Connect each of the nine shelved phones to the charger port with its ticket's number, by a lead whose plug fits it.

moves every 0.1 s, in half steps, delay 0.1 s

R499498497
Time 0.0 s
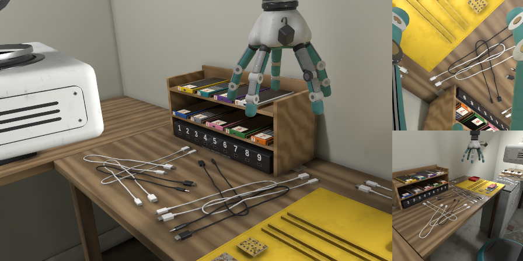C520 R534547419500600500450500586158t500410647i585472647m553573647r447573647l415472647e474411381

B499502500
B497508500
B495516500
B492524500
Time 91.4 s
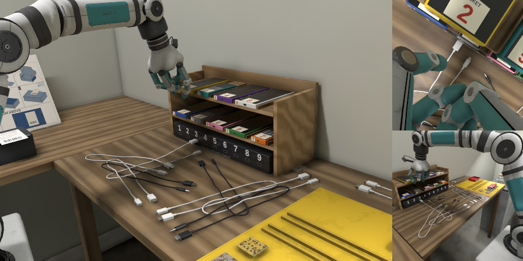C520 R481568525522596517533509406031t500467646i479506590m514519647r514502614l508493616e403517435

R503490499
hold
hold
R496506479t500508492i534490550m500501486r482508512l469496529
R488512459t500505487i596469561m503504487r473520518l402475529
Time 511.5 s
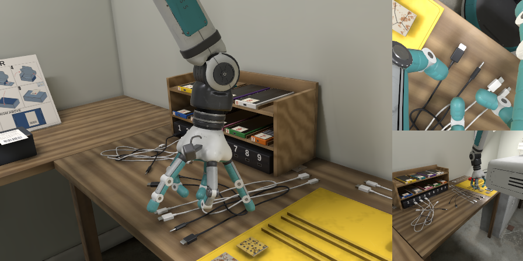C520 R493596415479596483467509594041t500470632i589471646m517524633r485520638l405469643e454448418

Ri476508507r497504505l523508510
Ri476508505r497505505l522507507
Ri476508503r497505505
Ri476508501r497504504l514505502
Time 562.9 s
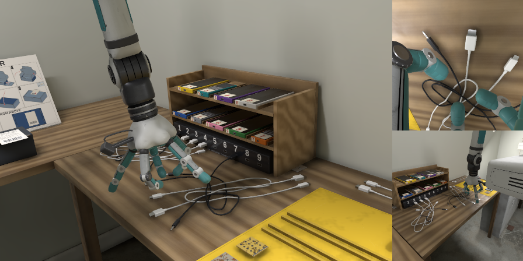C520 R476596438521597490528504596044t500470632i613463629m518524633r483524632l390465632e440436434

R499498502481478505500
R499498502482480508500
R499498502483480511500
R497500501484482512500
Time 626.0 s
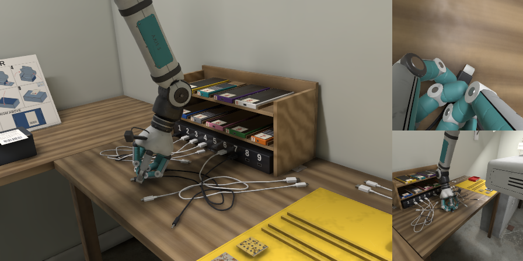C520 R455615479457589484505520598014t500484633i479507591m509513631r514501615l510490616e446468460

R499502497
hold
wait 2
R499492497
R499482497
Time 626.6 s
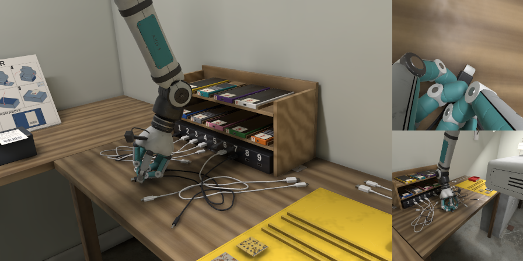C520 R455614479457589484505520598014t500485632i479507591m508513632r514501615l510490616e446468460

R497474496
R497474498
R498484499
R501492498m497495496
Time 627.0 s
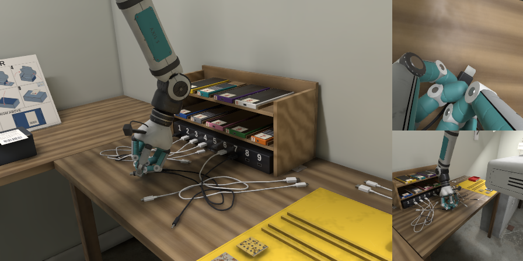C520 R455610479457589484505520598014t500485632i479507591m508513632r514501615l510490616e445464459

hold
hold
R497488498502514501500
R495478497503528499500
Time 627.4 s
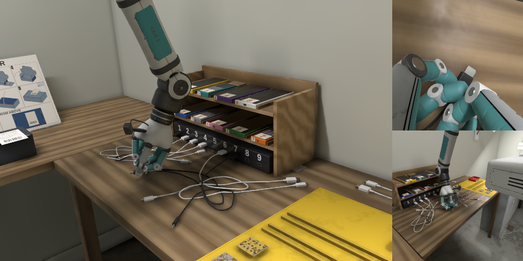C520 R455610479457589484506520598014t500485632i479507591m508514632r514501615l510490616e445464459

R494474494503532499500
R495476497503530499500
R496484500496518495500
R497492501488506489500
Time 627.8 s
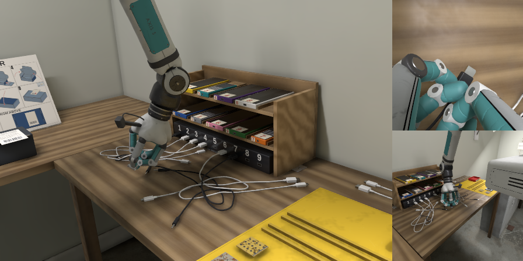C520 R454605479456590495528519594014t500485632i479507591m508514632r514501615l510490616e445458455

R498496503484500480500
R498494503481500473500
R498494503482502471500
R497494505486504472500
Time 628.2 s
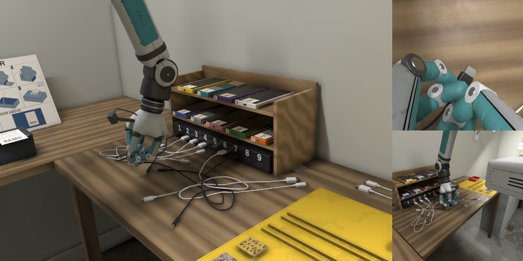C520 R454604480473595482534527590014t500486632i479507591m508514632r514501615l510490616e437453460

R499494506491506472500
R500494504493506471500
R500494504495506472500
R498496503498508474500
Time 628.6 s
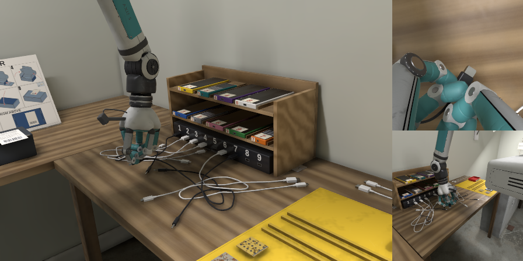C520 R454603482491597478542524587014t500486632i479507591m508514632r514501615l510490616e432450463

R498496503502510476500
R499496502505510478500
R499496502509512480500m498496497
R499496502510512483500
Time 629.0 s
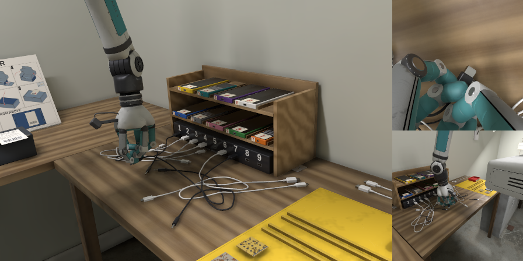C520 R455603483508598481553512584014t500485632i479507591m508514632r514501615l510490616e426447465

R500498504511514485500
R500498504514516487500
R499498502515516490500
R502498501517516491500
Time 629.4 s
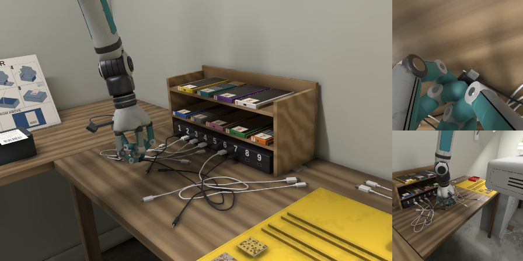C520 R455603485516598489563498578014t500486632i479507591m508514632r514501615l510490616e425445464

R502498501518518496500
R501498503519520499500
R501498503518522501500
R501498503519522504500
